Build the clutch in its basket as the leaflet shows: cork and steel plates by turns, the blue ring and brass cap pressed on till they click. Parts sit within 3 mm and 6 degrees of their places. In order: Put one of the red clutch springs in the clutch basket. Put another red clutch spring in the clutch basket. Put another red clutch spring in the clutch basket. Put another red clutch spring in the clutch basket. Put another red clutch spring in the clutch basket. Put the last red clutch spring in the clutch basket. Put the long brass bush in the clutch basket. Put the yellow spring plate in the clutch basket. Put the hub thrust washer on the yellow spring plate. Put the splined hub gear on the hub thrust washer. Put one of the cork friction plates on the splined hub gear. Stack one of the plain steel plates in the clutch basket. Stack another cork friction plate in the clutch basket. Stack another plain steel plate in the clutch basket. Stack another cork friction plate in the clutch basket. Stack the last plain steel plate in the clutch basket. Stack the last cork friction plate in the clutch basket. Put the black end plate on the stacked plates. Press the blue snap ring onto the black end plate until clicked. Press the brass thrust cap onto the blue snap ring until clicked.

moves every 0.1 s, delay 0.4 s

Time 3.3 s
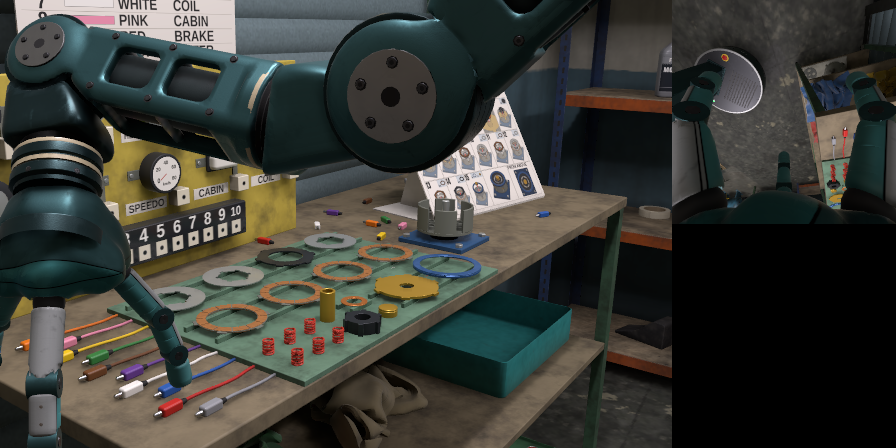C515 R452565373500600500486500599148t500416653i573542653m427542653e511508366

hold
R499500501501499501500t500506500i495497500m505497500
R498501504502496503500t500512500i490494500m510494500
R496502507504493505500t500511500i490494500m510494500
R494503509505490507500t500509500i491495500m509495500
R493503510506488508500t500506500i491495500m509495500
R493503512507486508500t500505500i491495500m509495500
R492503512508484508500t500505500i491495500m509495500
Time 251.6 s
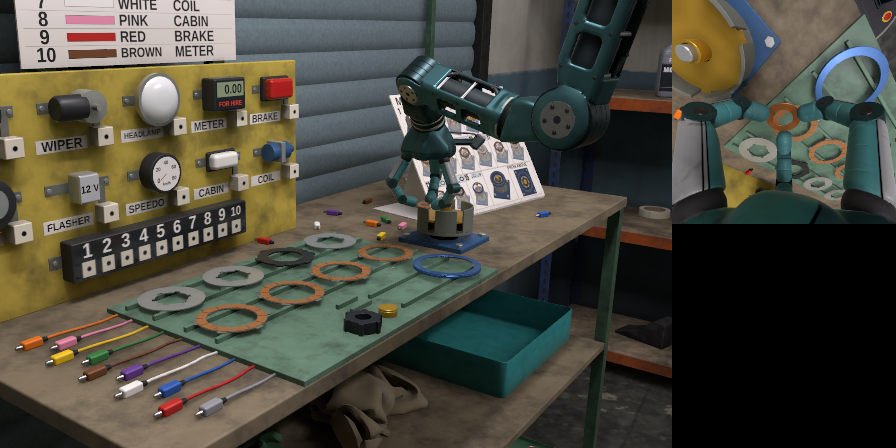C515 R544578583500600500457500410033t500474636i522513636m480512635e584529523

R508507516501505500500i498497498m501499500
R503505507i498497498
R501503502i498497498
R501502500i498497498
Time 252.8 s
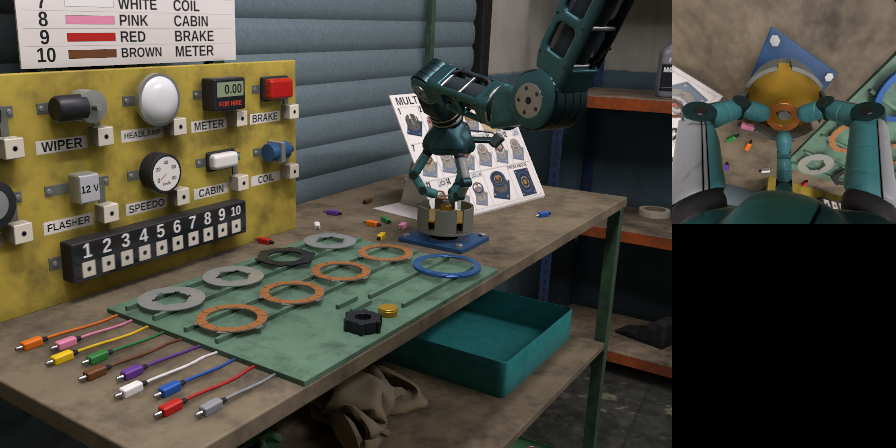C515 R555580603499600500440500420033t500474636i522513636m480512635e581525534

Ri498497499m501499500
R500501500i498497499m501499500
R499503500500500499500i498497498m501499499
R498506499500500498500i498497499m501498499
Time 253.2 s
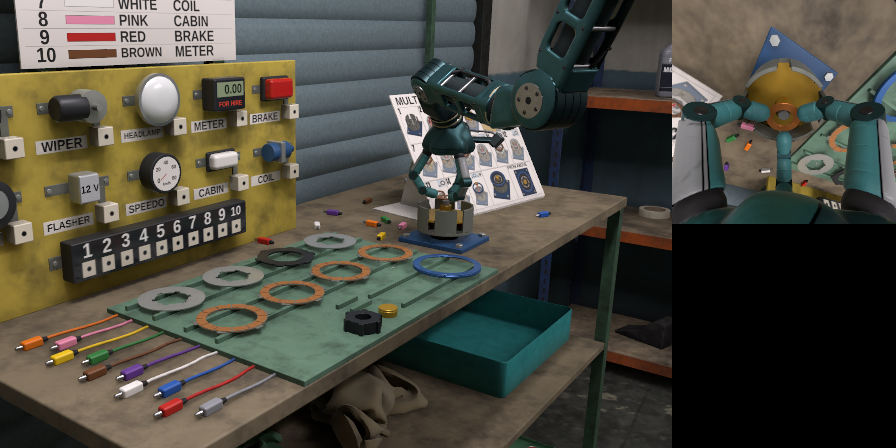C515 R555580603499600500440500420033t500474636i522513635m480512635e581525534

R498507499i498497499m501498499
R500507500i498497499m501498499
R500505500i498497498m501498499
R500504500i498497498m501498499
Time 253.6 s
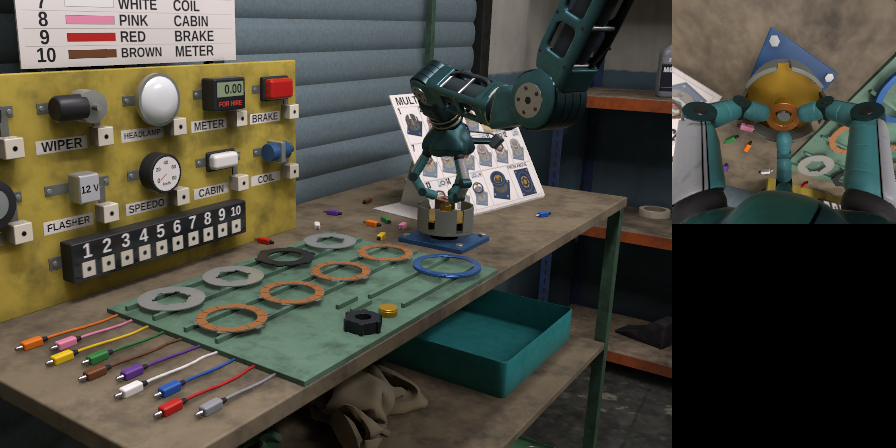C515 R555582603501600500440501420033t500474636i522513636m480512635e580525534

R500502500i498497498m501498499
R500502500i498497499m501498499
Ri498497499m501498499
R500502500i498497499m501498499
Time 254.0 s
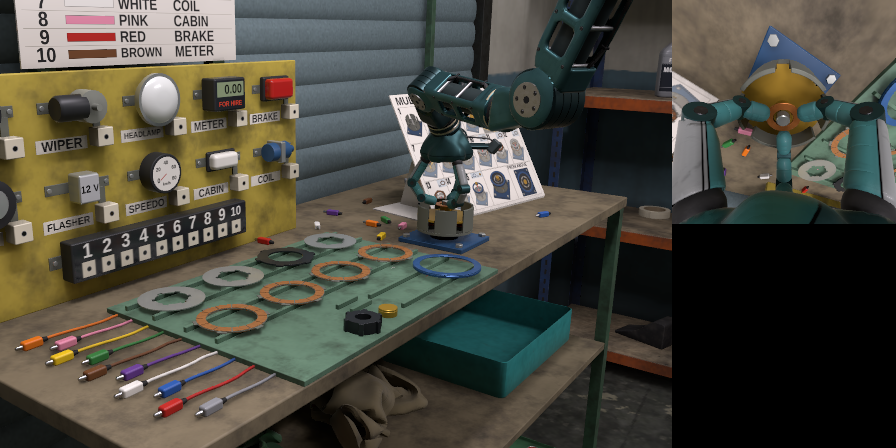C515 R554584603501600500440501420033t500474636i522513636m480512635e580525535

Ri498497499m501498499
Ri498497499m501498499
Ri498497499m501498499
Ri498497499m501498499
Ri498497499m501498499
Ri498497499m501498499
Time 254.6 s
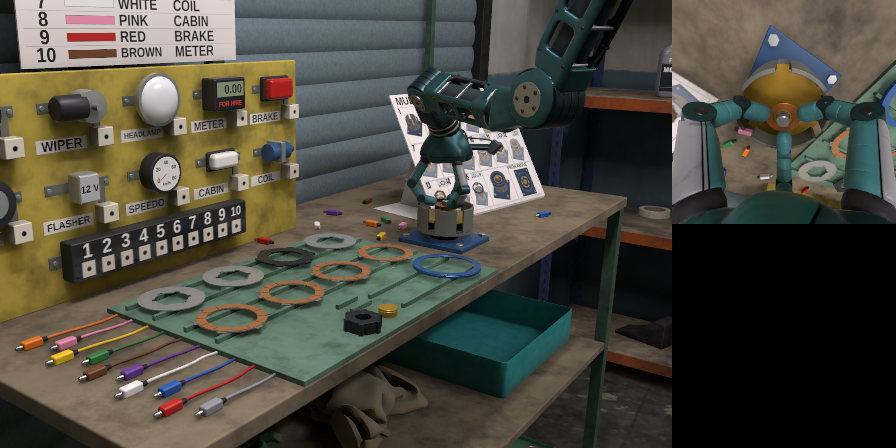C515 R554584603501600500440501420033t500474635i522513636m480512635e580524535

R500501500i498497499m501498499
Ri498497499m501498499
R499501500i498497499m501498499
Ri498497499m501498499
R500501499t500502500i498497499m501498499
Ri498497499m501498499
R501501499i498497499m501498499
Ri498497499m501498499
R501501500i498497499m501498499
Ri498497499m501498499
R501501501i498497499m501498499
R500501501i498497499m501498499
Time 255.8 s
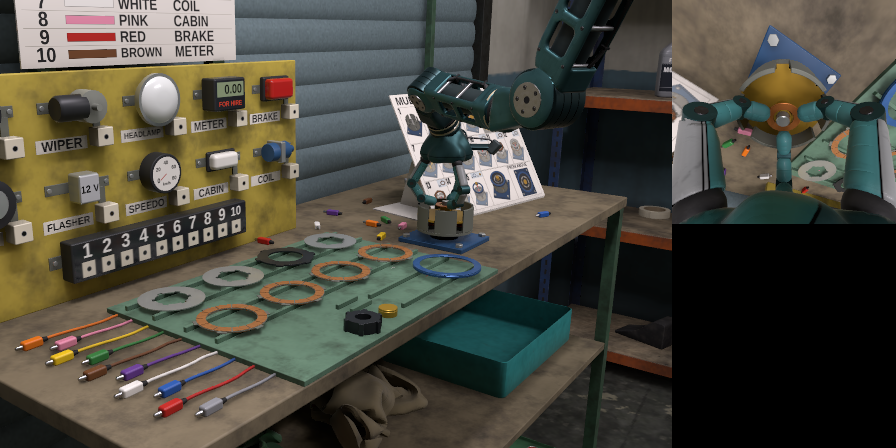C515 R555584603501600500440501420033t500474636i522513636m480512635e580525534

Ri498497499m501498499
Ri498497499m501498499
R499500500i498497499m501498499
R499500499i498497499m501498499
R500500499i498497499m501498499
Ri498497499m501498499
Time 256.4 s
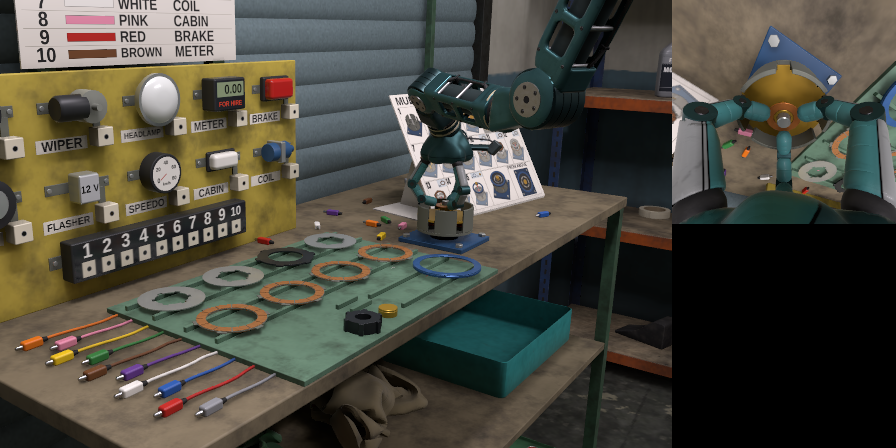C515 R555584603501600500440501420033t500474636i522513636m480512635e580525535

R501501500i498497498m501498499
R500501500i498497498m501498499
Ri498497498m501498499
Ri498497499m501498499
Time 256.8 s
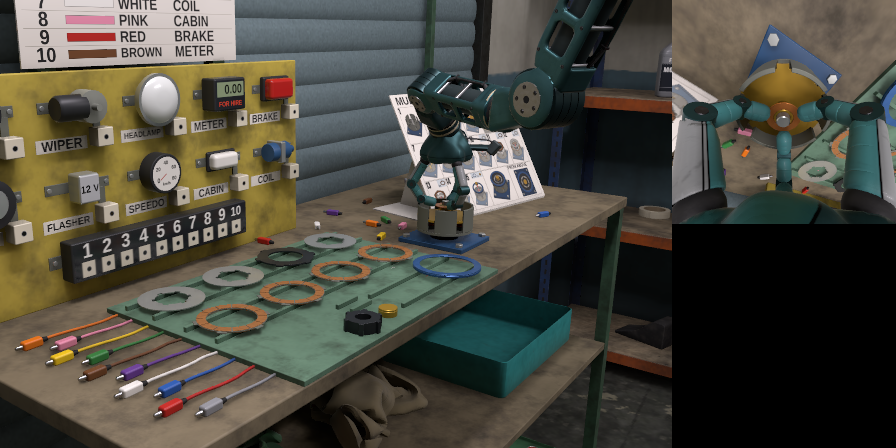C515 R554584603501600500440501420033t500474636i522513636m480512635e580525535

Ri498497499m501498499
Ri498497499m501498499
Ri498497499m501498499
Ri499498499m501498499
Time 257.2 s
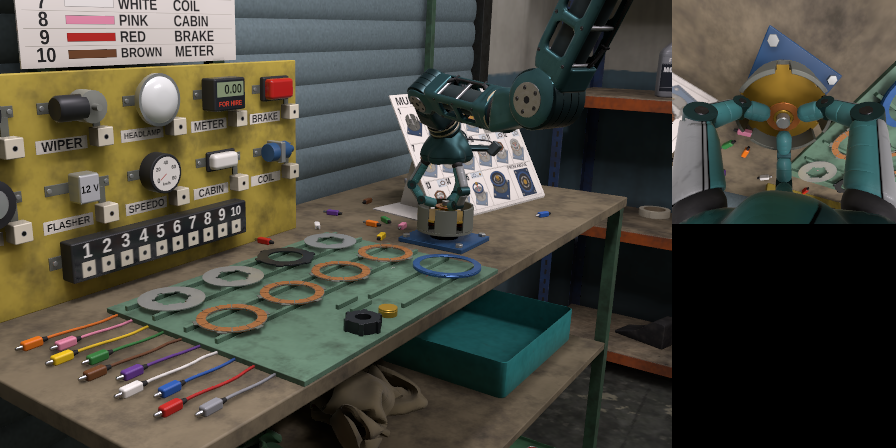C515 R554585603501600500440501420033t500474636i522513636m480512635e580525535

Rt500501500i499499500m500499500
Rt500499500i501500500m499500500
Rt500498500i501501500m499501500
Rt500497500i502501500m498501500
Rt500497500i503502500m497502500
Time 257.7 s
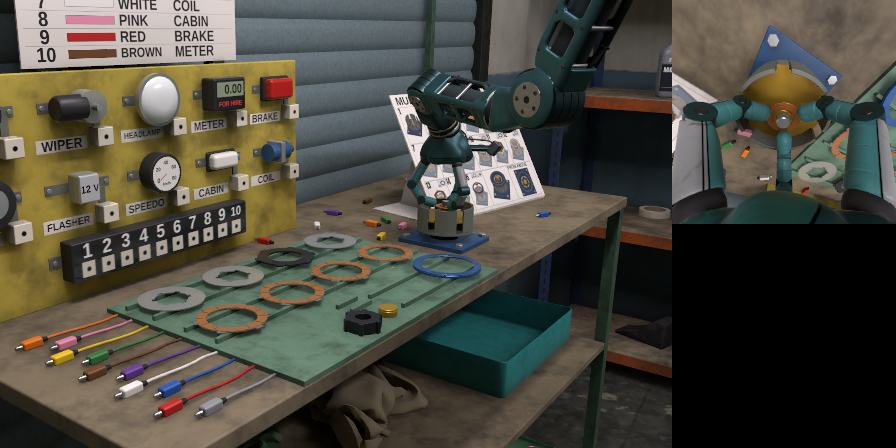C515 R554585603501600500440501420033t500474636i522513636m480512635e580525535

Rt500497500i504502500m495503501
Rm495503501
hold
Rm498501501
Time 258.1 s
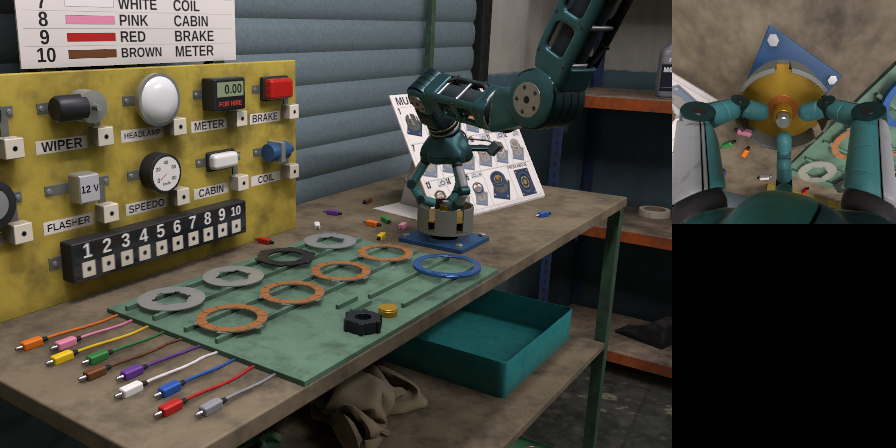C515 R554585603501600500440501420038t500471636i524514636m478513635e580525535

R500498500
R500493500
R500488500
R500488500
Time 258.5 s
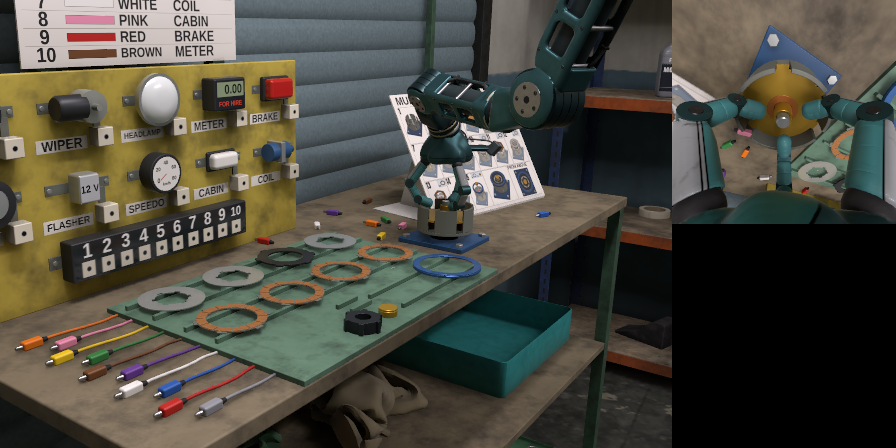C515 R554585603501600500440501420045t500469636i527515636m474515636e580525535

R500492500
hold
R500498500
hold
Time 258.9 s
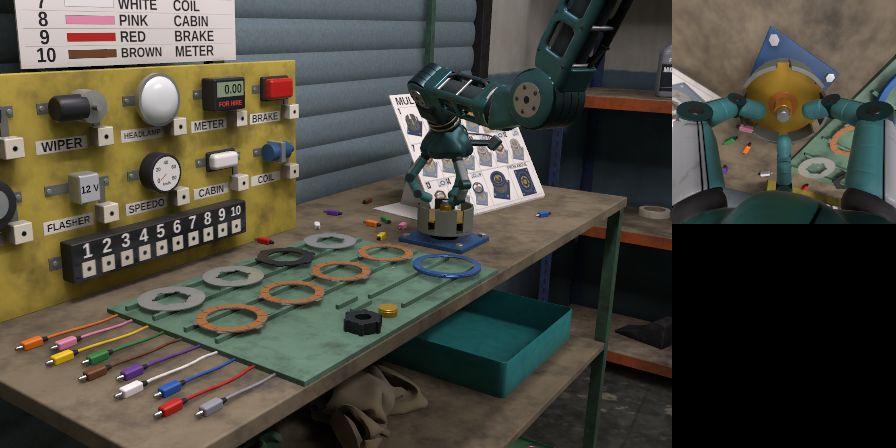C515 R554581603501600500440501420046t500469636i527515636m473516636e580525534

hold
hold
R498492493500499500500t500496505i506503507m494503507
R494484485500497500500t500490513i511506515m490506515
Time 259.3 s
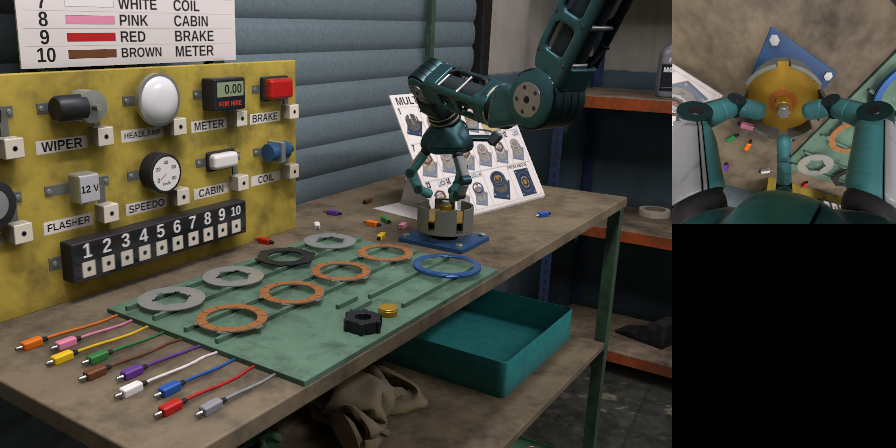C515 R554580603501600500440501420046t500469636i527515636m473516636e580525535

R490482475500495500500t500489515i508505513m492505513
R487486466500493500500t500492509i507504508m493504508
R484492457500491500500
R482496452500489500500t500499500
R481499451499488500500t500499500i500500501
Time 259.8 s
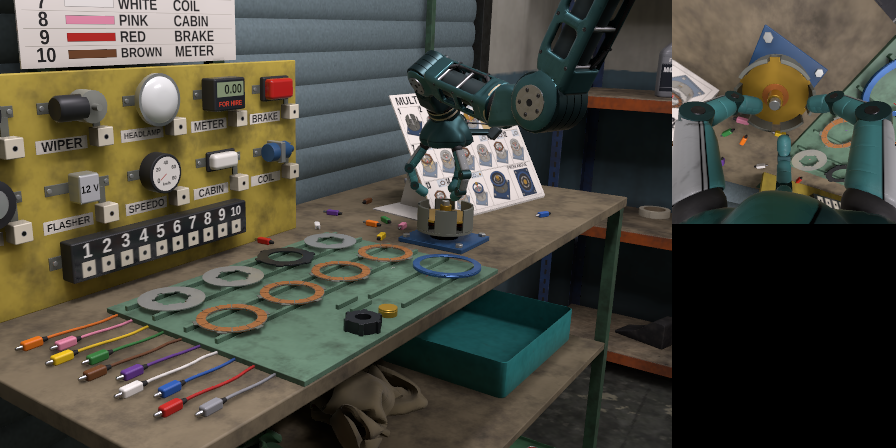C515 R553576599501600500442501419063t500462646i535520647m465520647e581525533

R481502450499488500500t500498501
R481504450499488500500
R481506450499487500500
R480506450499486501500
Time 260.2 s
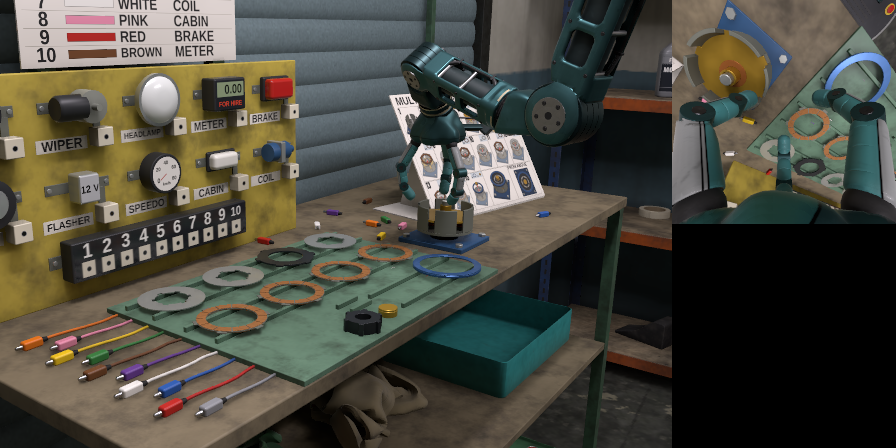C515 R546572581501600501453502412073t500456652i539523652m461523652e583529522

R480507450499486501500
R481508450499486501500
R481509450499486500500
R480509450499485500500
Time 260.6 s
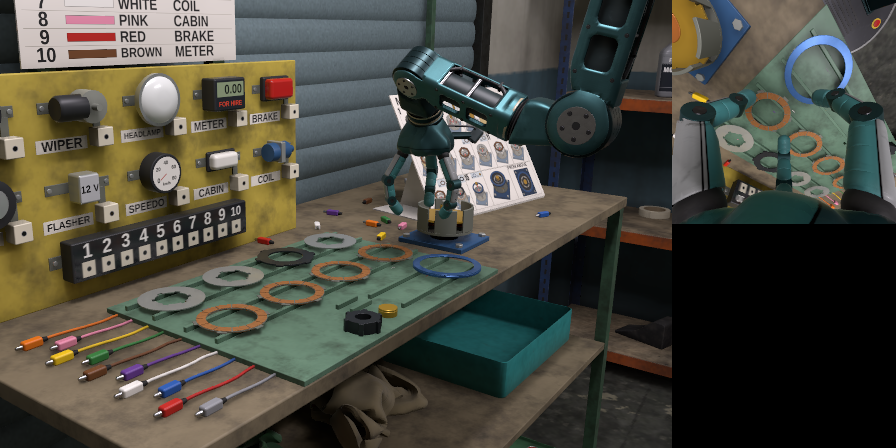C515 R537574558501600501473502404074t500455653i539523653m461523652e589531511

R480509450499485500500
R480509450499485501500
R480509450499486501500
R480509450498486501500
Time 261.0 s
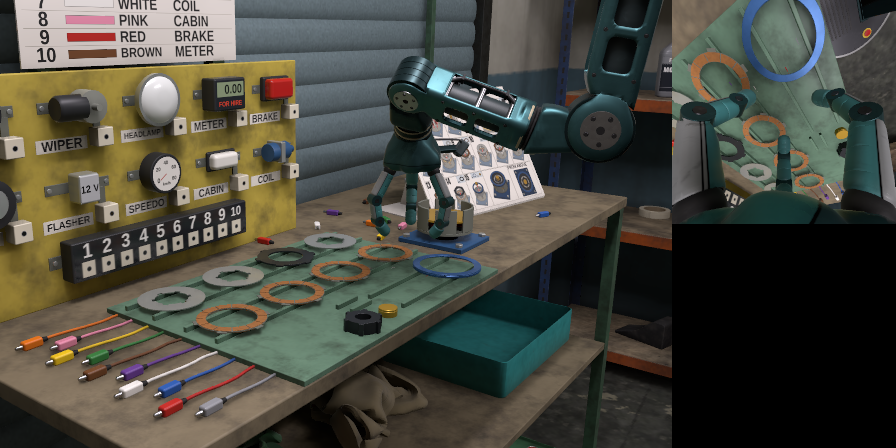C515 R529578538501600502493502400074t500455653i539523653m461523652e591532507

R480509450498486500500
R480509450499486500500
R480509451499487500500
R482508455499488500500
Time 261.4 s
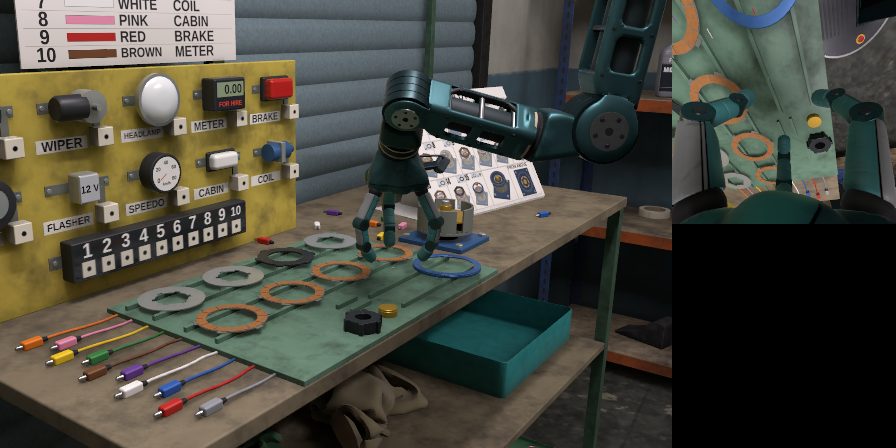C515 R521581517500600501514501401074t500455653i539523653m461523652e589531505

R485507461499490501500
R489507472499493501500
R494506483499496500500
R497505493499498500500
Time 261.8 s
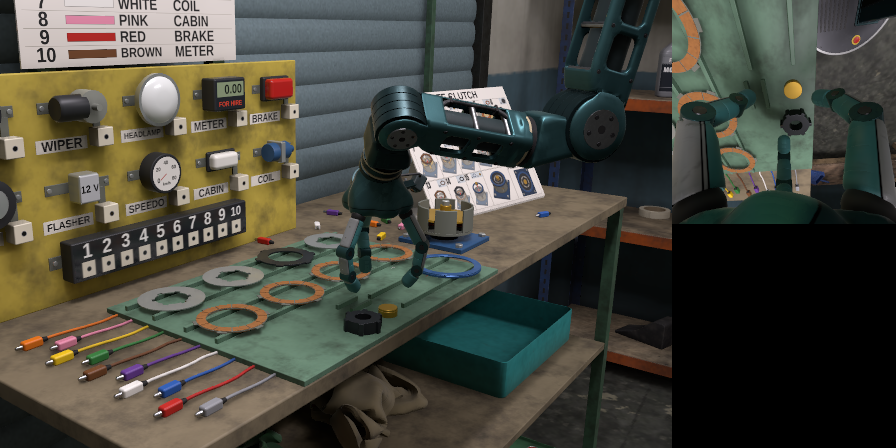C515 R513585497501600501532501405074t500455653i539523653m461523652e581530500

R499503498
R500502501
hold
hold
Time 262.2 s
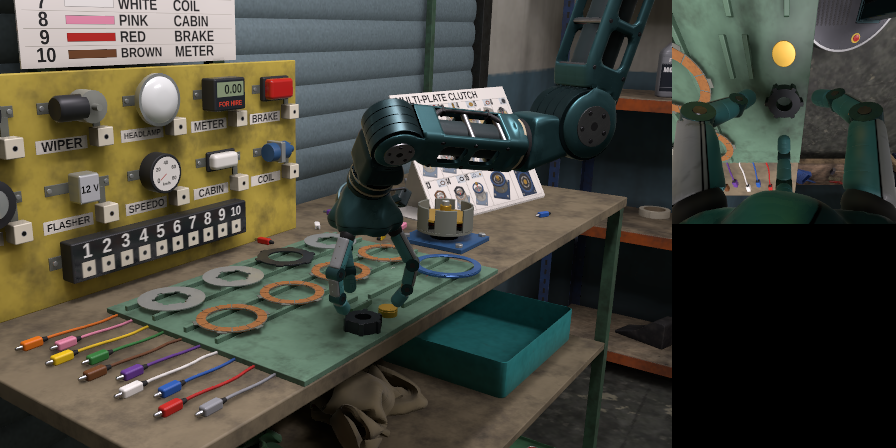C515 R510588489500600500539500408074t500455653i539523653m461523652e578529497

hold
hold
R500502501
R501505501
R501508501
